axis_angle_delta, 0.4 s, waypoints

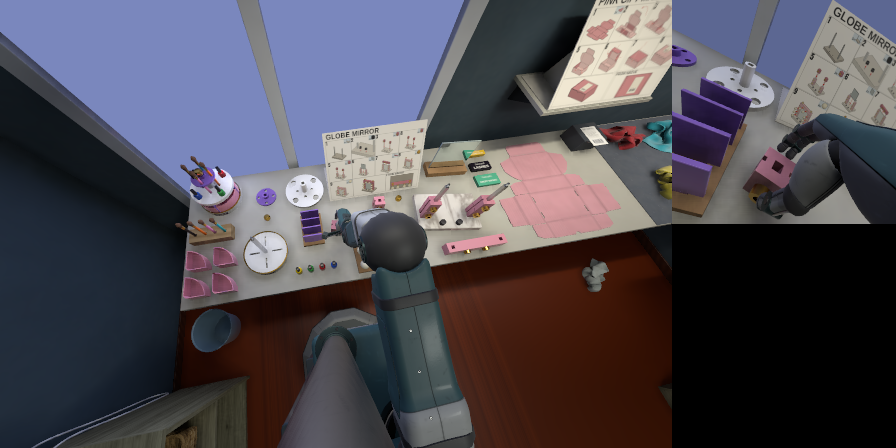R 19 581 58, -21 5 -98, 25 97 0, 58, tips 15 11 125, 24 83 126, 6 84 126. Base. Head 80 67. Camera -50 231 913, 7 38 -92, 99 -17 0

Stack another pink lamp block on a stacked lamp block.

position: 0.0 0.0 0.0; rotation: 0.35 -0.71 -0.61 0.1; gripper: 4.7; thumb: 0.0 0.5 0.0; index: 0.0 -0.6 0.0; middle: 0.0 -0.6 0.0
base: 0.0 0.0 0.0
head: -0.1 0.0
